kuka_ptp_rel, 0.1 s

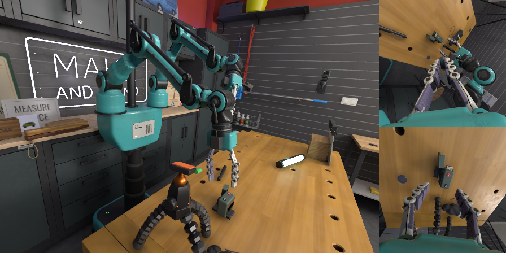R joints 3 61 121 0 80 87, 767 -215 134, 16 -1 -99, 99 -1 16, 70. L joints -8 35 118 34 69 53, 689 -53 325, 27 -57 -78, 69 -45 57, 12. Torso joints 341. Camera 950 -692 450, -55 79 -28, 80 59 8

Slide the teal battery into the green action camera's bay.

R: PTP_REL {A1 -0.07, A2 0.09, A3 0.09, A4 -0.21, A5 -0.03, A6 0.25}
L: PTP_REL {A1 0.04, A2 0.05, A3 0.01, A4 0.01, A5 0.03, A6 -0.03}
L: GRIP(0.5)
